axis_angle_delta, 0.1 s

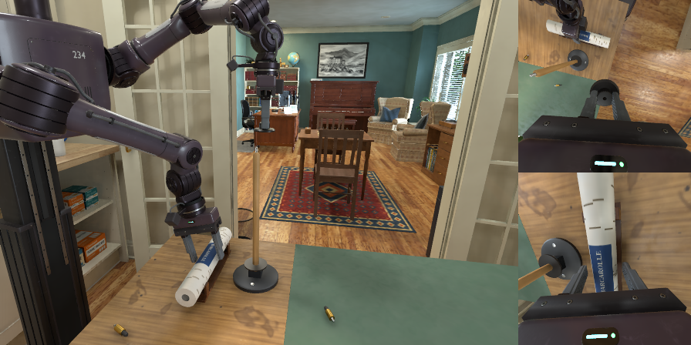R 486 33 51, 24 4 -97, -95 -17 -24, 64. L 579 204 376, -1 0 -100, -34 94 0, 27. Base. Camera 842 -543 473, -34 90 -29, 94 35 1

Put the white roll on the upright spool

right position: 0.3 0.0 -1.3; rotation: 0.74 -0.63 0.22 0.3
left position: 0.0 -0.1 0.0; rotation: 0.96 0.13 -0.25 0.1; gripper: 0.0
base: 0.0 0.0 0.0
